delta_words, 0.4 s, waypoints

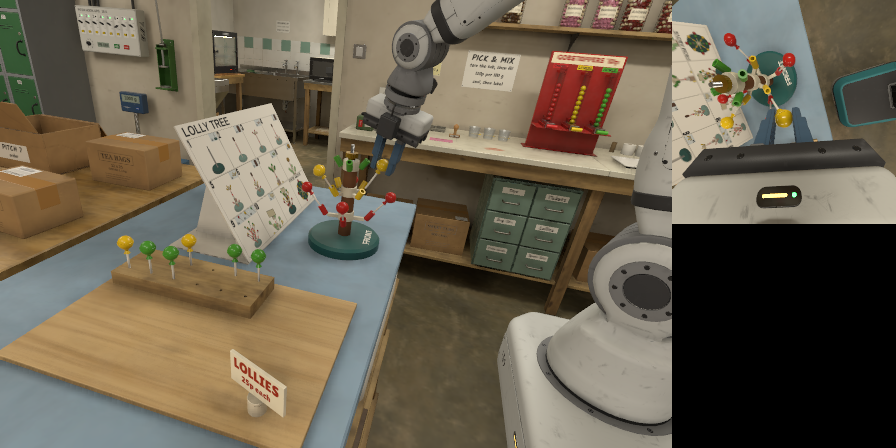R 108 198 719, -10 95 29, 84 24 -49, 23. Base. Camera 421, 3 42 91, 100 -8 0

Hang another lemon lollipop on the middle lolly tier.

R right 10 down 2 away 12 tipaway 0 close 23 B500500500
